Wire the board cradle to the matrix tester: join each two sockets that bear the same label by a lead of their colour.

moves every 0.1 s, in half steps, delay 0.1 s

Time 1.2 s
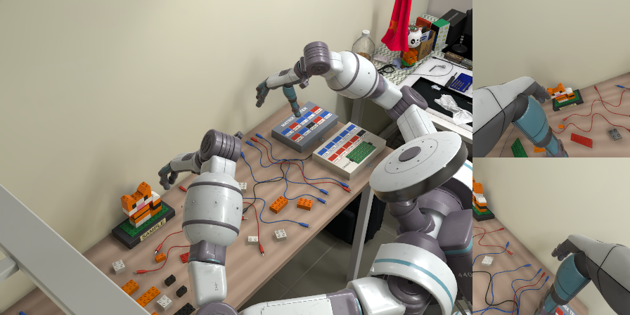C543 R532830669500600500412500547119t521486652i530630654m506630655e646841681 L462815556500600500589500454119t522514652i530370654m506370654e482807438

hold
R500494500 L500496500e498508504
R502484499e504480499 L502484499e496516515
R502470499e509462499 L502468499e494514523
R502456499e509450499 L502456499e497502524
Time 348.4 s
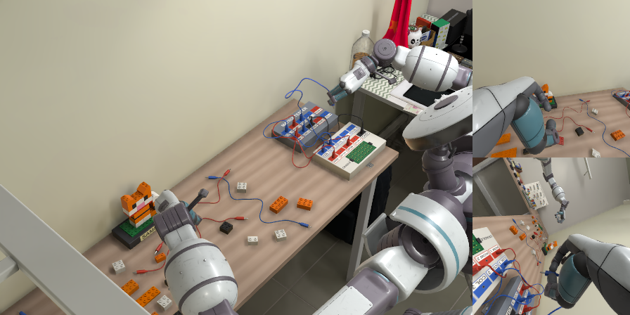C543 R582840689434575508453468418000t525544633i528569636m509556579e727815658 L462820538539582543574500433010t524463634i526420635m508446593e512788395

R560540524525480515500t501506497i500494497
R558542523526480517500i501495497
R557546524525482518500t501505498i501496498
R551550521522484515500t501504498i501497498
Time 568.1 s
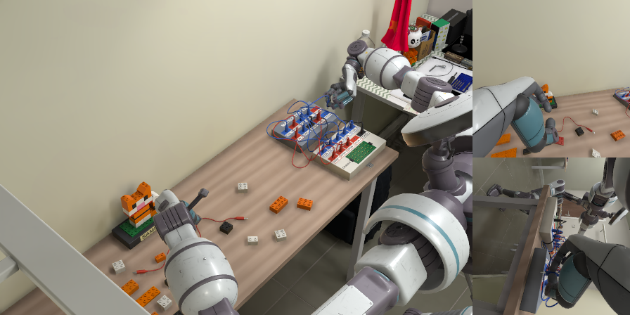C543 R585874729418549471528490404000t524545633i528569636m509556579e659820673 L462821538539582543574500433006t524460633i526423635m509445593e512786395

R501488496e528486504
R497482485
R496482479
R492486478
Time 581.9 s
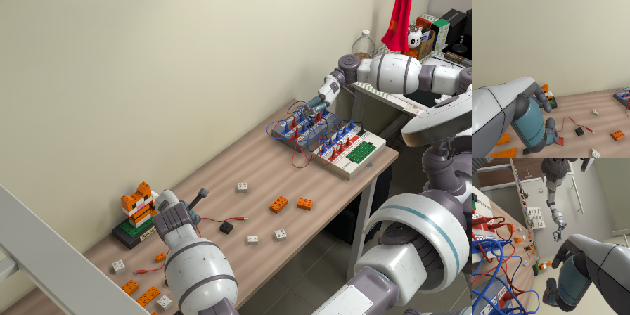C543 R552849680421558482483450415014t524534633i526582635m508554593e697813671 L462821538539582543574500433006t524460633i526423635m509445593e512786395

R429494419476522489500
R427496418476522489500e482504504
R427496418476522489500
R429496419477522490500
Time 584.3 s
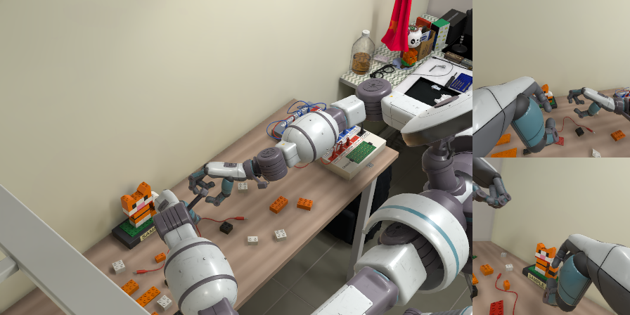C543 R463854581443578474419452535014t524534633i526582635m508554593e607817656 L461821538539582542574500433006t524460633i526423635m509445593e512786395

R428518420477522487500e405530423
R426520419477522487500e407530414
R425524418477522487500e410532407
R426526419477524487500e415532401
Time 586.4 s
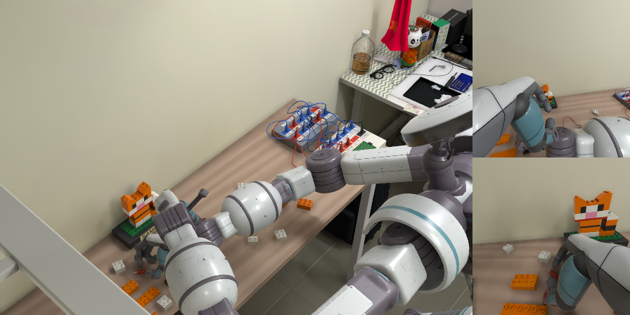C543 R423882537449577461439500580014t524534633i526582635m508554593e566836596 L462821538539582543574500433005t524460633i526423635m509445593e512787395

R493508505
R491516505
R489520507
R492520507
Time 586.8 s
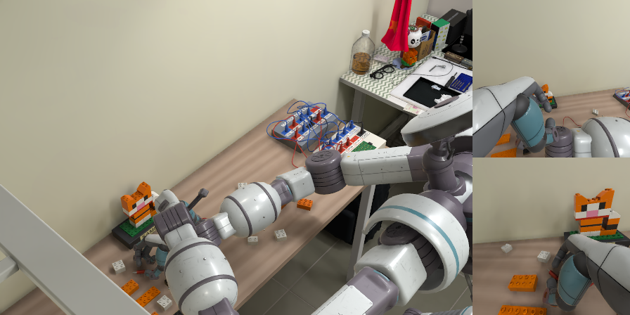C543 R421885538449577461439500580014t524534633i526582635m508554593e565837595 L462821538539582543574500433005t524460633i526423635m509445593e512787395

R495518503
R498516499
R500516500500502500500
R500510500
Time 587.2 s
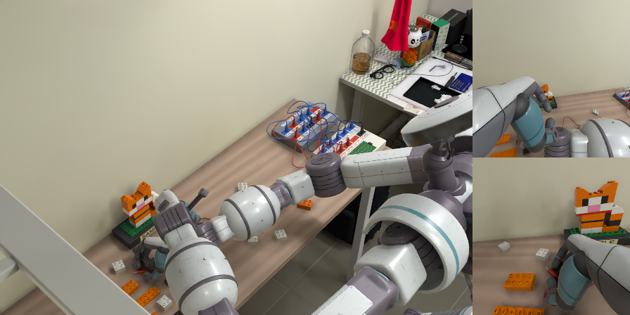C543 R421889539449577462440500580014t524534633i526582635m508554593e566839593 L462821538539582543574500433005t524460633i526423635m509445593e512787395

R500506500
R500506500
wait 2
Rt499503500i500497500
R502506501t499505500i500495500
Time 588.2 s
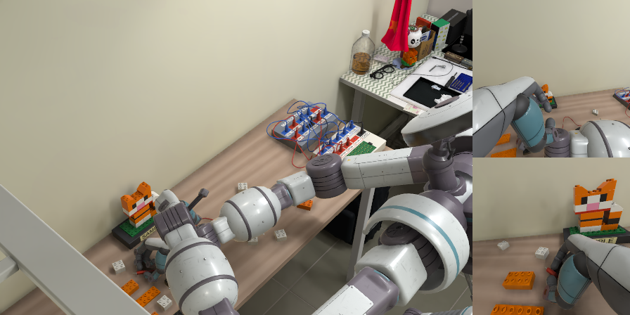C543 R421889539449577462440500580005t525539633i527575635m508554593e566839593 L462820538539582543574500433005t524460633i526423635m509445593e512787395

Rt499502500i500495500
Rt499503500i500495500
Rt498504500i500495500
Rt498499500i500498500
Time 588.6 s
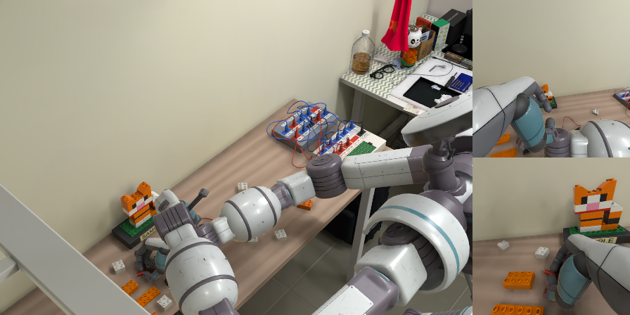C543 R421889539449577462440500580001t525541633i527570636m508554593e566839593 L462820538539582543574500433005t524460633i526423635m509445593e512787395

Rt499501500i500499499
Rt499503499i500497498m501500497
Rt500505499i501496498m501499496
Rm500500496
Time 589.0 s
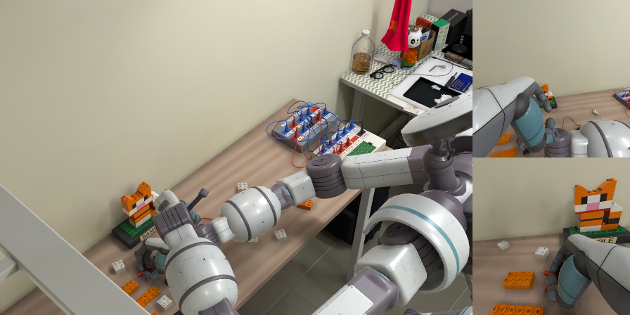C543 R421889539449577462440500580000t526542632i528568635m509554590e566840593 L462820538539582543574500433005t524460633i526423635m509445593e512787395

Rt499505499i501496499m500500496
Rm500500496
Rm500500496
Ri500495498m500500496
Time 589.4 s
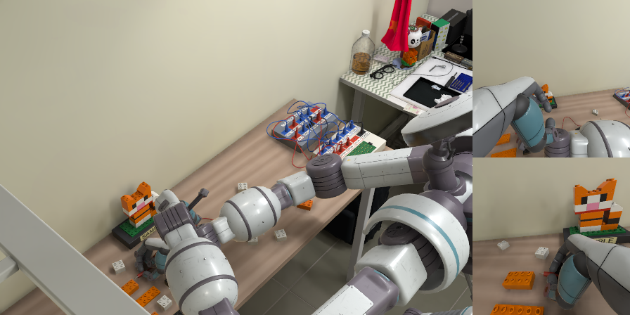C543 R421889539449577462440500580000t525543633i528568635m509554585e566839593 L462820538539582543574500433005t524460633i526423635m509445593e512787395

hold
Rm500500496
hold
Rt500506498i501495497m500501498
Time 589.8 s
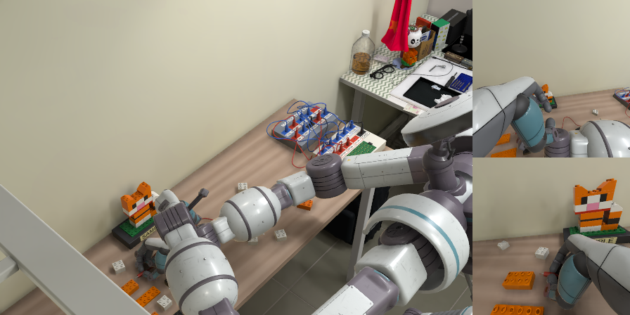C543 R421889539449577462440500580000t525542633i527568635m509554580e566839593 L462820538539582543574500433005t524460633i526423635m509445593e512787395

R499500502t500508497i501493496m500502499
R499496502
R499488502t501510496i502491495m500501499e496490505
R500478500t500507498i501494497e497486508
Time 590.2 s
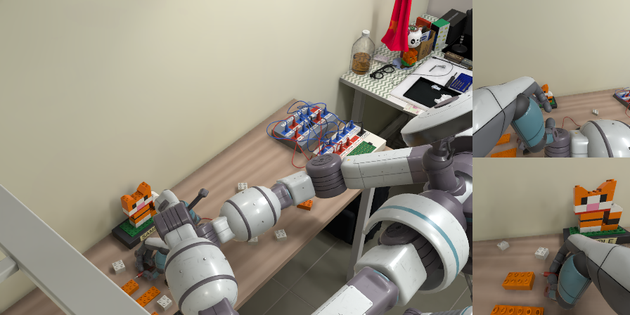C543 R421888539449577462440500580000t525543633i527568636m509556579e566839594 L461821538539582543574500433005t524460633i526423635m509445593e512787395

R500470500t500504499i501496498e497484508
R500468500e497486508
R500468500e497486508
R500474500e497488508
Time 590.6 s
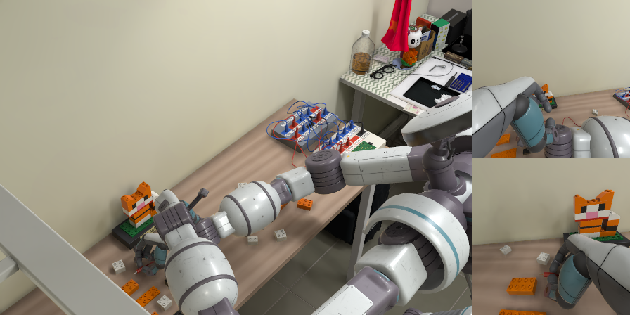C543 R421882539449577462440500580000t524543633i528568636m509556579e565836595 L462821538539582543574500433005t524460633i526423635m509445593e512786395

R499484502
hold
hold
hold
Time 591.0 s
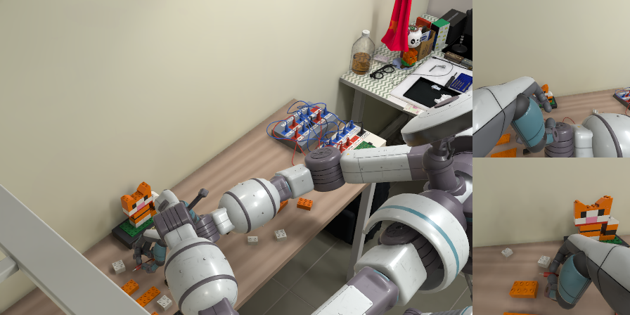C543 R421880539449577462440500580000t524543633i528568636m509556579e565835596 L462821538539582543574500433005t524460633i526423635m509445593e512786395

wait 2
R510492503500498503500
R521482506502494507500
R537464514506486512500t501505498
R554448519508478516500t502505498e539494589
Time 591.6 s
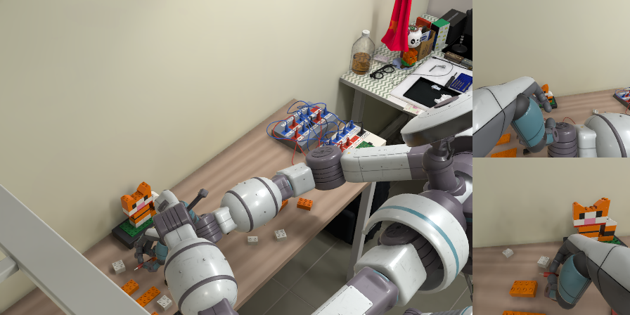C543 R424877540447576461438497578000t524543633i528568636m509556579e568836603 L461821538539582543574500433005t524460633i526423635m509445593e512786395

R565434531511474519500e552484609
R569426539511470521500t502506497i501495497e559478613
R565422546511470521500t501507497i501494497e562472609
R560422553512472520500t501508496i501493496e564466603
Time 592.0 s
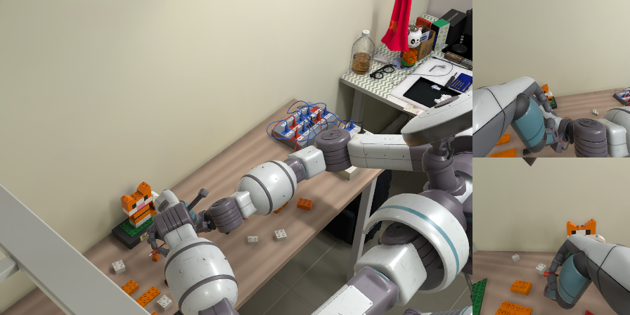C543 R437863546444571457426481565000t526543633i528568636m509556579e580831625 L462820538539582543574500433005t524460633i526423635m509445593e512786395

R553422559515474520500t501509496i501492495e563458595
R549422564515474520500i501491495e563452588
R548420565515476520500i502491495e564448583
R548420565517478521500e565444579
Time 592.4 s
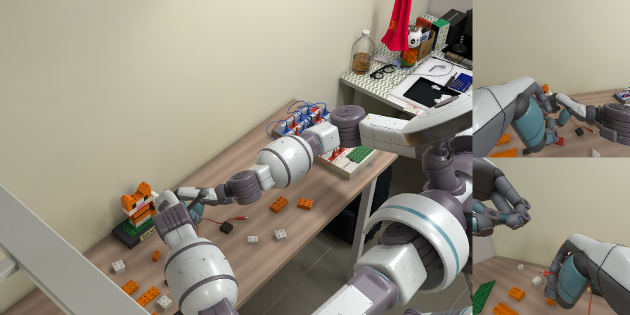C543 R448847558442568455420463548000t525543633i527568636m509556579e593822644 L461820538539582543574500433005t524460633i526423635m509445593e512786395

R546420564518480519500e564440571
R545416563518480519500e563436565
R544414560519480518500e561430558
R545414556519482518500e560428553
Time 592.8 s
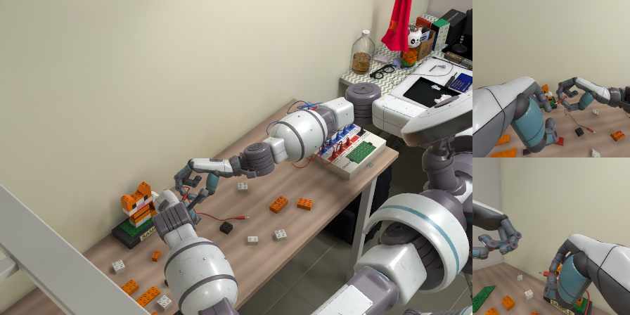C543 R458829572439566456421447530000t526543633i528568636m509556579e606810657 L461821538539582543574500433005t524460633i526423635m509445593e512787395

R542410551518484516500
R540414546519486515500
R541412545520486516500
R544410545520486516500e559418531
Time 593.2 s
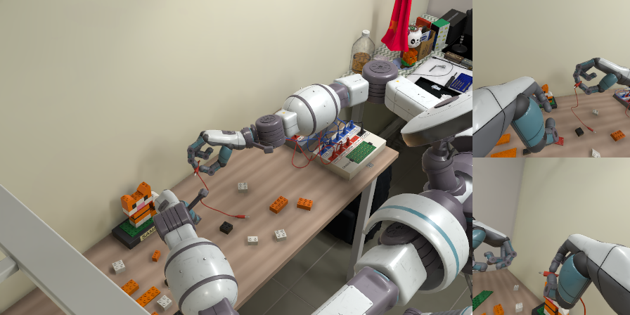C543 R467811582436564459426434513000t526543633i528568636m509556579e618795666 L462821538539582543574500433005t524460633i526423635m509445593e512787395

R546408541522486514500e559410526
R548406540522486514500e564406522
R550408537523488516500
R552408534523488516500
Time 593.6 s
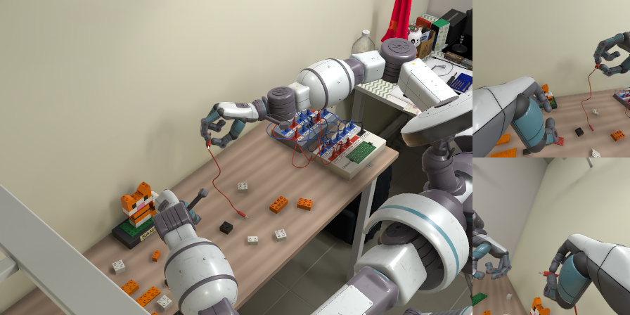C543 R476792591432563463434425495000t526543633i528568636m509556579e631777671 L461820538539582543574500433005t524460633i526423635m509445593e512786395

R554410532523488513500t501508496i501493496
R555414533523488513500t501509496i501492495
R563430537526488513500i501491495
R571452543526488513500
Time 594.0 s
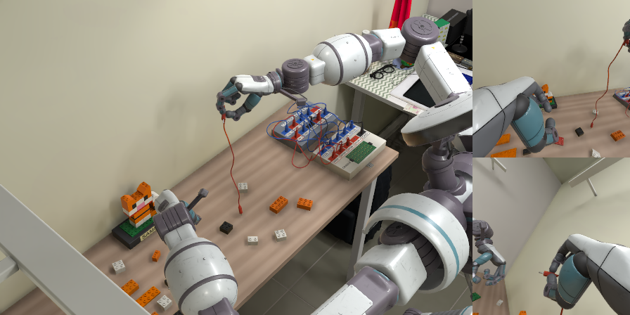C543 R488773598428561468443421477000t526543633i527568636m509556579e646761672 L461821538539582543574500433005t524460633i526423635m509445593e512786395

R572484551526490513500
R572518557526490513500
R566548559527488511500
R560568557527488511500
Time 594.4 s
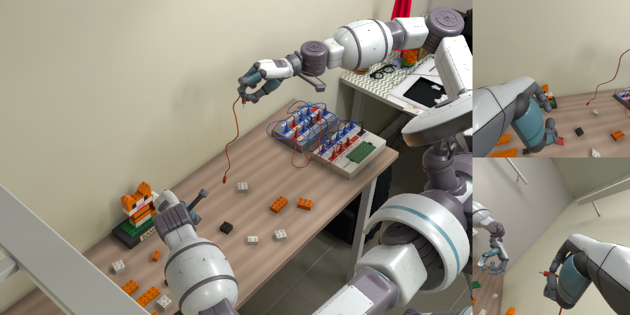C543 R503771609424560475453422458000t526543633i527568636m509556579e663762674 L462821538539582543574500433005t524460633i526423635m509445593e512786395

R552580554525490510500
R550586552524490509500
R551584555524490509500
R554578560524490509500e560552501
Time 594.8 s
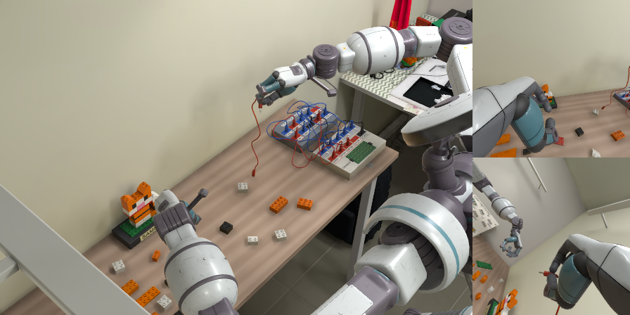C543 R515788620421558480463429440000t526543633i527568636m509556579e676774676 L461821538539582543574500433005t524460633i526423635m509445593e512786395

R557570567525490507500e560546499
R560564570523490506500e562534495
R562560574523490506500e562526493
R563552575523490506500e561516490
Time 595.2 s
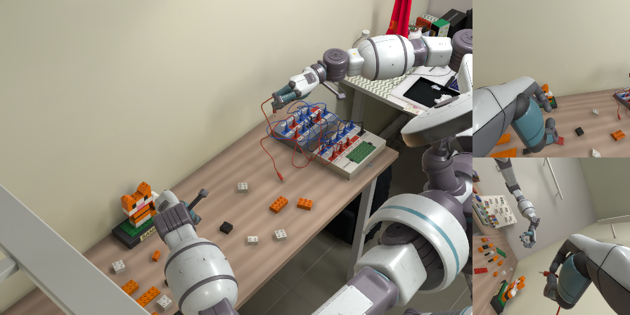C543 R527802634419556485471439426000t526543633i527568636m509556579e690783675 L462821538539582543574500433005t524460633i526423635m509445593e512787395

R564550578525490504500
R564548578523490503500
R563546582522492502500
R561544584520492503500
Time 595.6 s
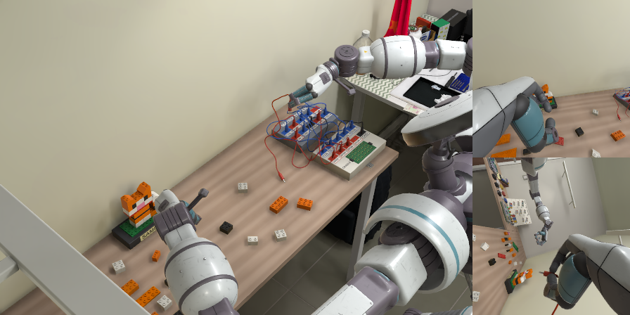C543 R541812650417555488480451415000t526543633i527568636m509556579e701786673 L462821538539582543574500433005t524460633i526423635m509445593e512786395

R560544585520490503500
R557546586522490502500e523504493
R555548586520490500500e521500493
R552546586518490499500e511504496
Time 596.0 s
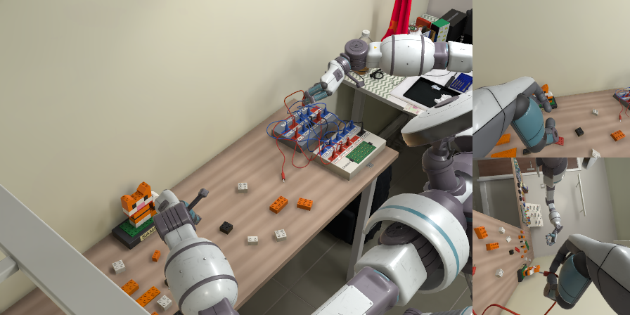C543 R554821668416554491487464408000t526543633i527568636m509556579e707788671 L462821538539582543574500433005t524460633i526423635m509445593e512787395

R547546585516492500500e500506500
R540550585516492500500e493506502
R533552587516492500500
R530552592514492498500
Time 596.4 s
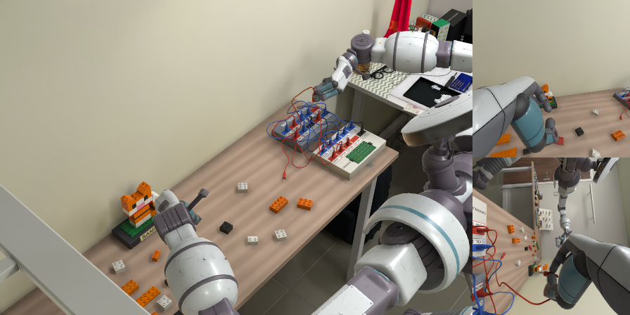C543 R564831686416554491494475403000t526543633i527568636m509556579e707789671 L462821538539582543574500433005t524460633i526423635m509445593e512786395

R527556595514492495500
R520558597514492495500
R512558598511494496500
R506558596510494497500e425512518
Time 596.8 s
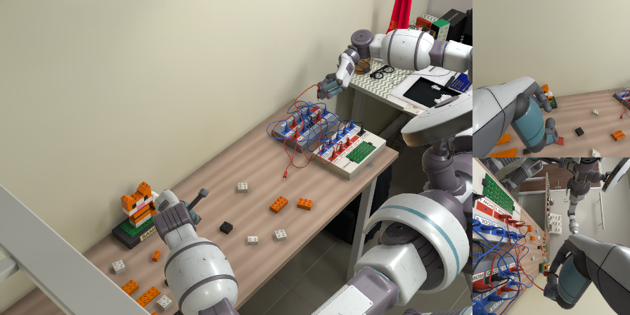C543 R570842706418556491500484401000t526543633i527568636m509556579e697793674 L462820538538582543574500433005t524460633i526423635m509445593e512786395

R499560588508496496500
R496560576508496496500
R495564552
R497564530504500498500
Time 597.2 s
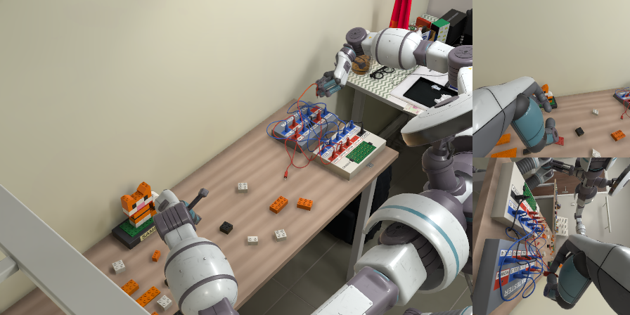C543 R571854723419557490505489401000t526543633i527568636m509556579e681798676 L461821538538582543574500433005t524460633i526423635m509445593e512786395

R496560515
R498550506t501507497i501494497
R499538502t501504498i501496498
R498526499501500498500t499505498i501495497
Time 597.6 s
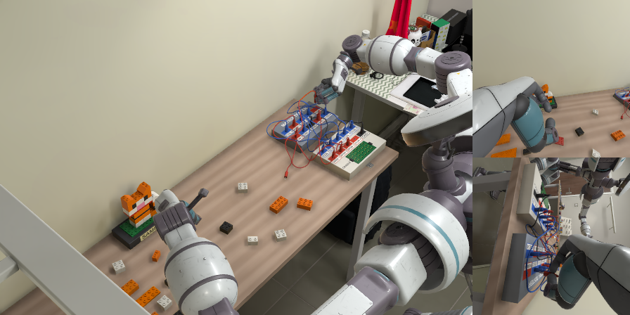C543 R571866726419558490504490401000t526543633i527568636m509556579e677803676 L462821538539582543574500433005t524460633i526423635m509445593e512786395

R498514499
R500508500
hold
hold
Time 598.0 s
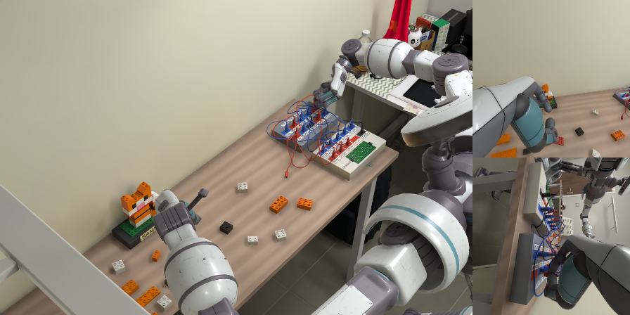C543 R571869725419559491505490401000t524543633i527568636m509556579e676804676 L461821538539582543574500433005t524460633i526423635m509445593e512786395

hold
hold
hold
hold
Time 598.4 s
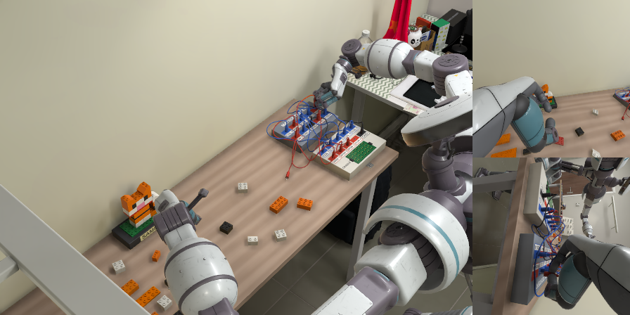C543 R571869725420559491504490401000t524543633i527568636m509556579e676803676 L462821538539582543574500433005t524460633i526423635m509445593e512786395

hold
hold
hold
R503504502499500507500
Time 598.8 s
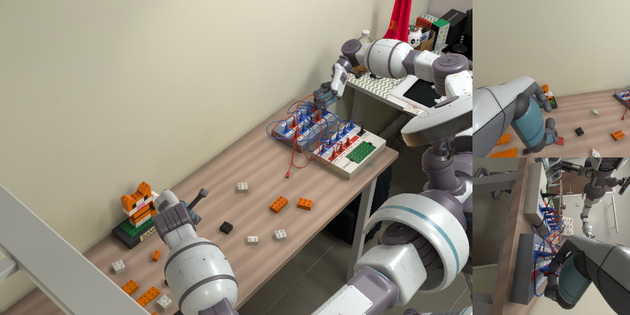C543 R571869725420559491504490401000t524543633i527568636m509556579e676803676 L462821538539582543574500433005t524460633i526423635m509445593e512786395

R505508507499500514500
R505512507499500514500
R505512504500500510500i501494497
R503510502t500506498
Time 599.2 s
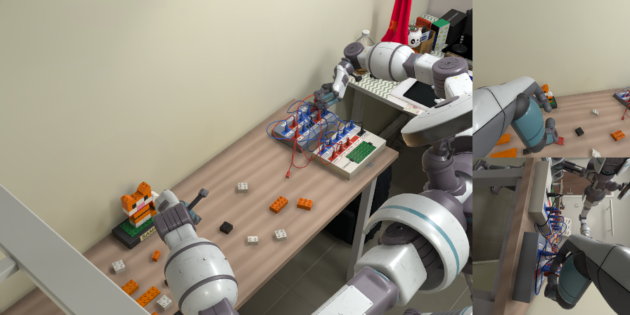C543 R572870726415551490505490401000t524543633i527568636m509556579e676807676 L462821538539582543574500433005t524460633i526423635m509445593e512786395

R502510501t501507497i502493496
Rt501508497i502492496
Rt501509496i502491495
Rt501510496i501490495
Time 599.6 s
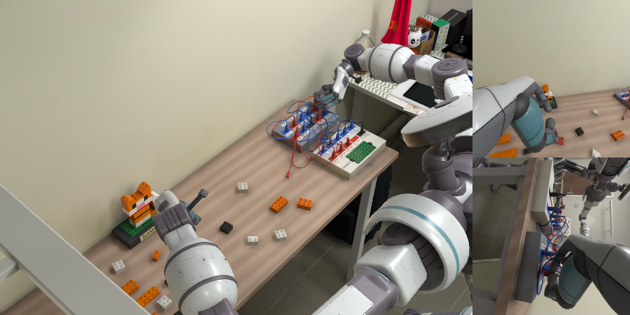C543 R571871726415551491505490401000t524543633i528568636m509556579e676807676 L461821538539582543574500433005t524460633i526423635m509445593e512786395

hold
hold
R503506500i502489494
hold
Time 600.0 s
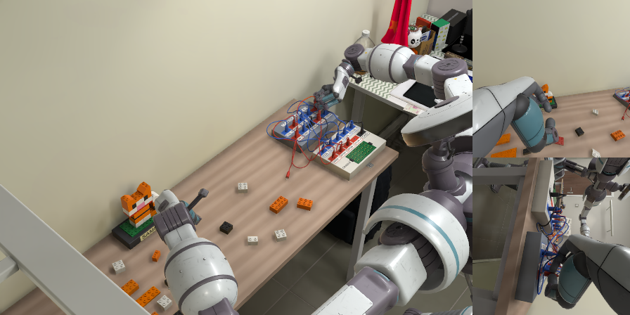C543 R572871727415551491505490401000t524544633i527568637m509556579e676807676 L462821538539582543574500433005t524460633i526423635m509445593e512786395

R502508501
hold
hold
R503506500
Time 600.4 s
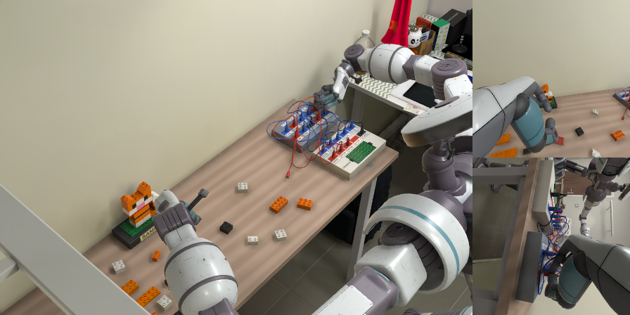C543 R572871727414551491505490401000t524544633i527568637m509556579e676808675 L462821538539582543574500433005t524460633i526423635m509445593e512786395

hold
hold
Rt502512495i503487493
Rt502515492i503484490
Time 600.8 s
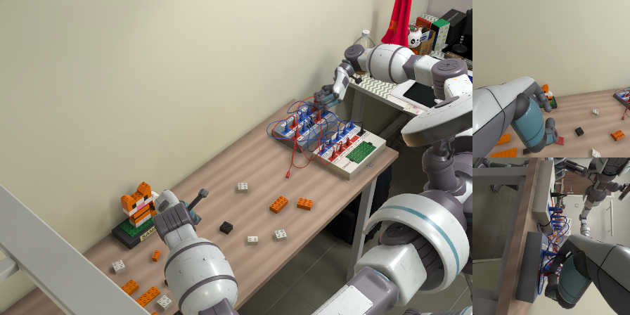C543 R572872727414551491505490401000t524544633i528568637m509556579e676808675 L462821538539582543574500433005t524460633i526423635m509445593e512786395

R502508501t502516492
R503510502i501483490
R503512502
R503512502
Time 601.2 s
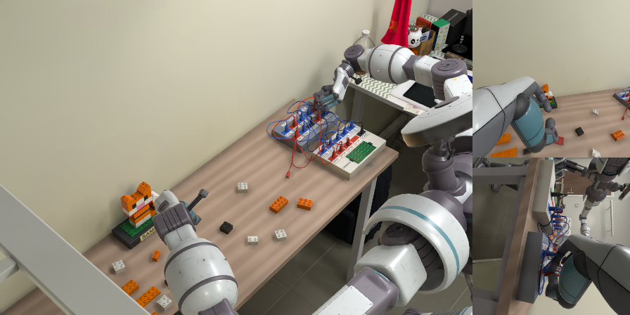C543 R572872727414551491505490401000t522544633i527568637m509556579e676808675 L462821538539582543574500433005t524460633i526423635m509445593e512786395

Rt504516492
hold
hold
R503508500
R502512501
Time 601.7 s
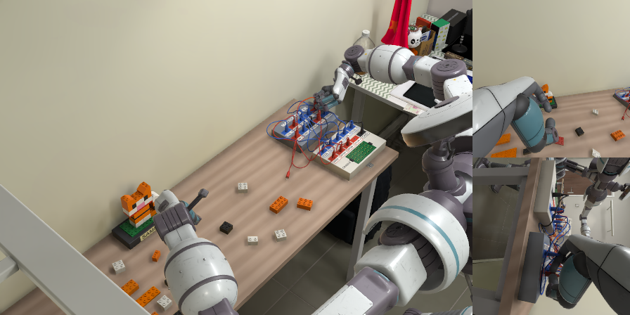C543 R572873727415551491505490401000t522544633i527568637m509556579e676808675 L462821538539582543574500433005t524460633i526423635m509445593e512786395

R502518501
R502522501
R502524501
R502526501
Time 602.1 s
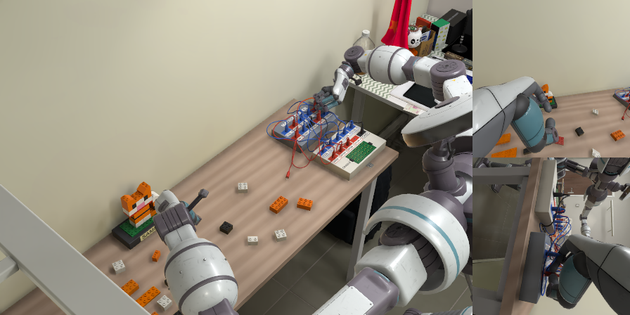C543 R572874727414551491505490401000t521545633i527568637m509556579e675809675 L462820537539582543574500433005t524460633i526423635m509445593e512786395

R502526501
R502524501
R502524501
hold
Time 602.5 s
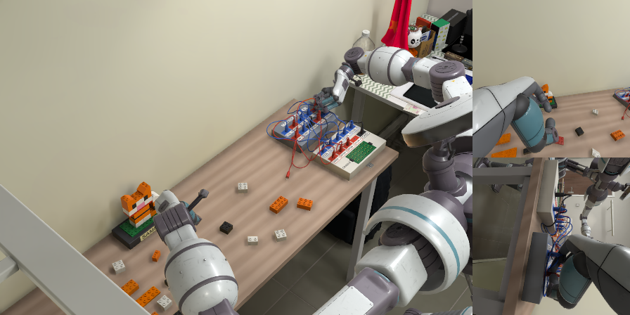C543 R572875727414551491504490401000t521545633i527568637m509556579e674810675 L462820537539582543574500433005t524460633i526423635m509445593e512786395

hold
R502518501
R502514501e497496500
R503508502
R505506504
